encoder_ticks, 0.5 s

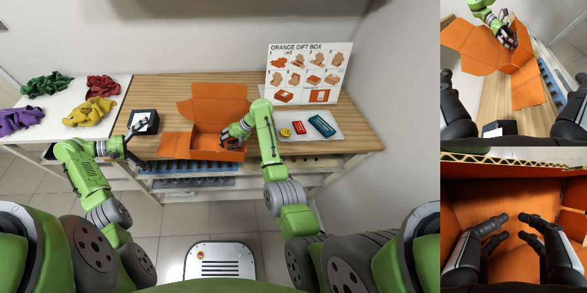R joints -6 7 46 53 71 -123 -30, 569 -27 904, 3 47 -88, 8 88 47, 15, tips 19 -15 146, 18 15 146, -18 16 146, -18 -16 147. L joints 42 -4 59 40 133 -149 -1, 500 278 992, 31 -90 -32, -58 8 -81, 126, tips 18 101 127, 18 -101 129, -18 -102 129, -18 102 129. Torso joints 734. Base. Head 0 56. Camera 108 3 1569, 56 0 -83, 0 -100 0
1978,2127,2571,2647,2851,646,1707,15,19,-15,146,18,15,146,-18,16,146,-18,-16,147,2526,2003,2716,2504,3561,353,2041,126,18,101,127,18,-101,129,-18,-102,129,-18,102,129,734,0,0,2048,2049,2685

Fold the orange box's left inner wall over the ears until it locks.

1981,2123,2553,2654,2838,672,1678,17,19,-17,147,18,16,146,-18,16,146,-18,-18,147,2552,1991,2712,2528,3586,333,1966,126,18,101,126,18,-103,128,-18,-101,129,-18,102,128,735,0,0,2048,2049,2685
